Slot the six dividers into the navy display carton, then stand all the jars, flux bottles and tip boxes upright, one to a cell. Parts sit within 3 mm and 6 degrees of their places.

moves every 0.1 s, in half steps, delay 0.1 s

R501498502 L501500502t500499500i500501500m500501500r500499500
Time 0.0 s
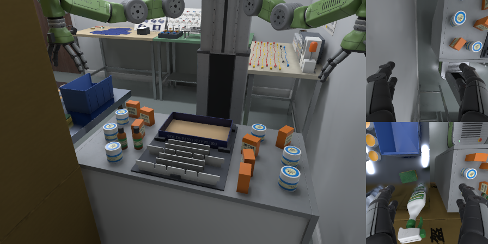C529 R384572491500600500596500472126t518426647i518574647m482574647r482426647e449525530 L633568440500600500404500529126t518574647i518426647m482426647r482574647e600529505

R506498499500498500500t500506500i500494500m500494500r500506500 L496498500500504500500t500494500i500506500m500506500r500494500
R516498493500494500500t500512500i500489500m500489500r500511500 L490498498500512500500t500488500i500512500m500512500r500488500
R535498480500486500500t500511500i500489500m500489500r500511500 L475496494500526500500t500489500i500511500m500511500r500489500e492502497
R552498465500476500500t500509499i500490499m500490499r500510499 L460496489500540500500t500491500i500511500m500511500r500489500e489506496
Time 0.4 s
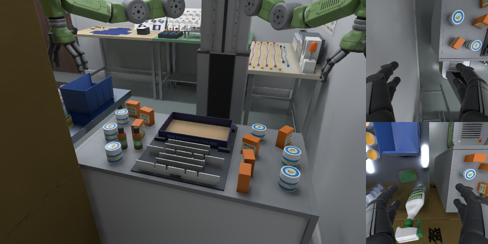C529 R386572490500600500597500474113t518435647i518565647m482565647r482435647e450525530 L631568439500600500406500534113t518564647i518436647m482436647r482564647e600529505

R574498449500466500500t500506500i500489500m500489500r500511500 L442498482500556500500t500494500i500511500m500511500r500489500e485508496
R593498438500458500500t500505500i500489500m500489500r500511500 L427502478501570502500t500495500i500511500m500511500r500489500
R605500431500454500500t500505500i500488500m500488500r500512500 L417504476501582502500t500495500i500511500m500511500r500489500
R611500426499452498500t500507500i500489500m500489500r500511500 L412506474499588503500t500493500i500511500m500511500r500489500
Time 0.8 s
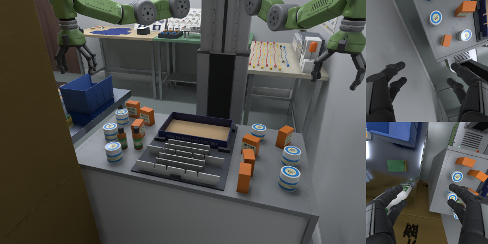C529 R402572479499600500600501499092t518444647i518552647m482552647r482448647e458526528 L618567435500600501428500570091t518556647i518449647m482449647r482551647e597529505

R613504425499450498500t500508500i500489500m500489500r500511500 L409512473498588501500t500492500i500511500m500511500r500489500
R613506425499448498500t500508500i500488500m500488500r500512500 L407518474498588501500t500492500i500511500m500511500r500489500
R613508425499448498500t500509500i500488500m500488500r500512500 L407524474500590500500t500491500i500505500m500505500r500495500
R612508423499448498500t500509500i500488500m500488500r500512500 L409528473501590502500t500491500i500505500m500505500r500495500e477500482
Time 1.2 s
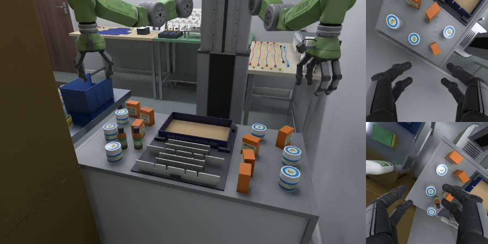C529 R424573463499600500594501535068t518454647i518537647m482537647r482463647e468528525 L599571429501600500484500599068t518546647i518462647m482462647r482538647e592529503

R614512422499448498500t500509500i500488500m500488500r500512500 L408530471499590503500t500491500e476500480
R614512422499448498500t500511500i500487500m500487500r500513500 L406532472499588503500t500498499i500506499m500506499r500494499e475500478
R613512425499450498500t500512500i500487500m500487500r500513500 L415532477498580501500t500492499i500516497m500516497r500484497
R613510425497450499500t500512500i500493500m500493500r500507500 L430528481498568501500t500499500i500501500m500501500r500499500
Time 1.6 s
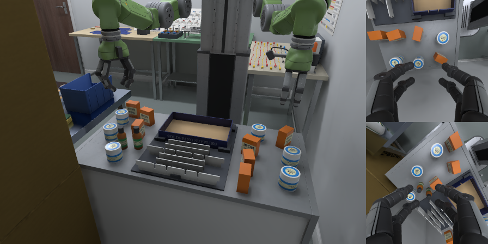C529 R448576447500600501575500566040t518467647i518523647m482523647r482477647e476528518 L580577423501600501545499589054t518538646i518467646m482467646r482533646e587529499

R613512425497450499500t500512500i500494500m500494500r500506500 L450526485499550503500t500491499i500507499m500507499r500493499
R613510425497448499500t500513500i500496500m500496500r500504500 L465520491499534503500t500500501i500493501m500493501r500507501
R603510432499452498500t500503499i500494498m500494498r500506498 L481514497498518501500r500506501
R588508443497460499500t500508497i500485494m500485494r500516494 L494506501t500503500
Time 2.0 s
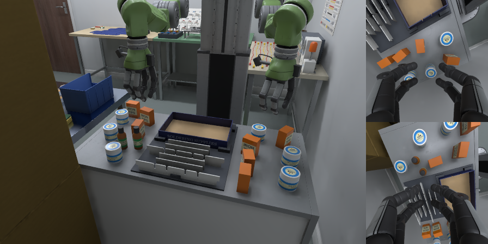C529 R471578432500600501547499588016t518483647i518515647m482515647r482485647e484527508 L570582420500600501572499570045t518532647i518471646m482471646r482529646e583530496

R564506458497472499500t500502499i500498499m500498499r500502499
R541506473497482499500t500508499i500493498m500493498r500507498
R520504487497490499500t500499502i500507503m500507503r500493503 Li500499500m500499500
Rt500500501i500502501m500501501r500498501 L499498503
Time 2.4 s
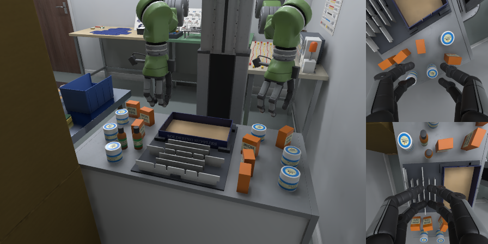C529 R483580423500600501530499596003t518488645i518507644m482507644r482493644e489524500 L570583420500600500573500569051t518534646i518467646m482467646r482534647e583531496

Rt500498501i500507502m500506502r500494502
hold
hold
hold
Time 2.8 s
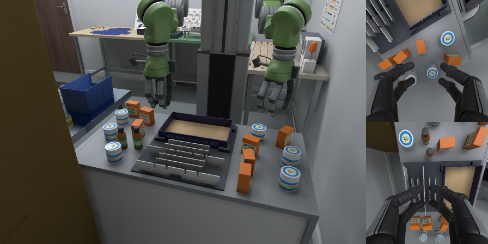C529 R483580423500600500529500596011t518486646i518513646m482513646r482487646e489524500 L570583420500600500572500569052t518534646i518466646m482466646r482534647e583531496

hold
R500498504 L500498504
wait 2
R499496503
hold
